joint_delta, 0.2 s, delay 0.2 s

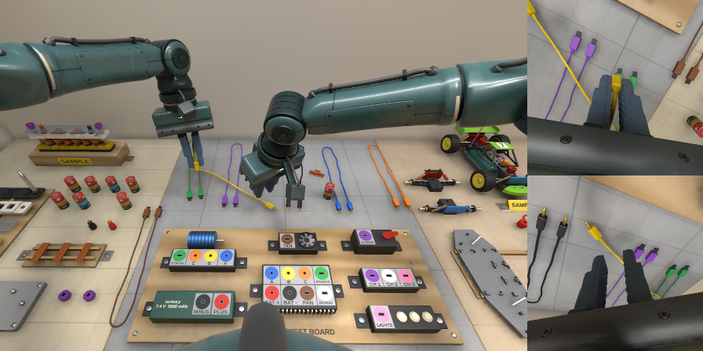R joints 100 18 -110 95 87 -60 45, 496 0 897, 24 17 -96, -56 83 0, 19. L joints 100 21 -114 59 121 -85 44, 556 151 926, -21 -10 -97, -21 98 -6, 10. Torso joints 361. Base. Head 0 43. Camera 112 0 1294, 73 0 -68, 0 -100 0

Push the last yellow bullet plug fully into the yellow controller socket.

R473439511342638357376500 L534561478622388588451490
